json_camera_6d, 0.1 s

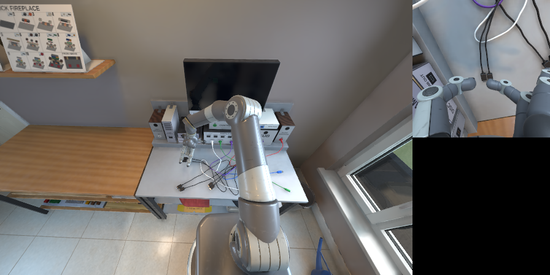R -107 100 1012, -7 68 73, -34 68 -65, 20, tips 0 -23 158, 30 123 158, 0 20 160, -30 117 163. Base. Camera 920, 0 -68 -74
{"arm": {"position": [-0.107, 0.100, 1.012], "rotation": [0.939, 0.291, -0.184, -0.338, 0.678, -0.653], "gripper": 0.020, "thumb": [0.000, -0.023, 0.158], "index": [0.030, 0.123, 0.158], "middle": [0.000, 0.020, 0.160], "ring": [-0.030, 0.117, 0.163]}, "base": [0.000, 0.000, 0.000]}

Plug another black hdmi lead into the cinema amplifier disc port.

{"arm": {"position": [-0.123, 0.111, 1.020], "rotation": [0.977, 0.194, -0.083, -0.198, 0.707, -0.679], "gripper": 0.020, "thumb": [0.000, -0.023, 0.158], "index": [0.030, 0.124, 0.157], "middle": [0.000, 0.020, 0.160], "ring": [-0.030, 0.121, 0.160]}, "base": [0.000, 0.000, 0.000]}
